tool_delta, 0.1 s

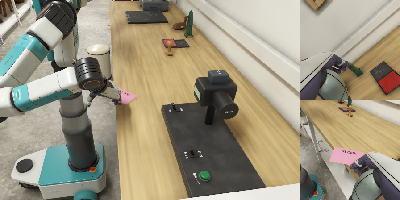R -168 508 703, -39 89 23, 74 15 66, 86, tips 15 -3 122, 21 97 121, 4 99 123, -12 97 120, -28 98 100. L 78 277 1418, 0 100 0, -99 0 -16, 93, tips 15 10 122, 21 -103 119, 4 -105 123, -13 -106 119, -28 -102 98. Camera 1431, 1 58 81, 100 -2 0

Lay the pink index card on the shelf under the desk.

R507497504502513513494t500503500i500498500m500495500r500497500l500497502 L500500500
